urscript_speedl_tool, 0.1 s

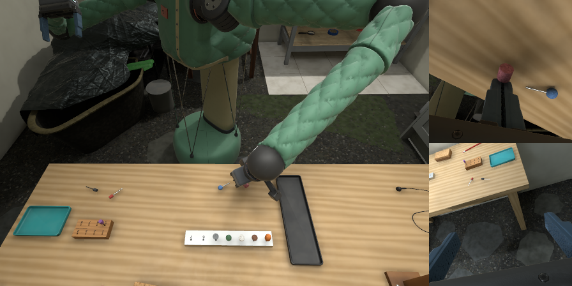R -528 345 774, 6 67 -74, -99 10 1, 110. L 78 641 382, -16 92 35, -91 0 -42, 2. Camera 1473, -2 77 64, 100 2 0

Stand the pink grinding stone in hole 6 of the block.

speedl(in_tool([0.000, 0.000, 0.000, 0.00, 0.00, 0.00]), a=5) # right
rq_move(0) # right
speedl(in_tool([0.021, 0.112, -0.100, -0.36, 1.00, 0.43]), a=5) # left
rq_move(255) # left
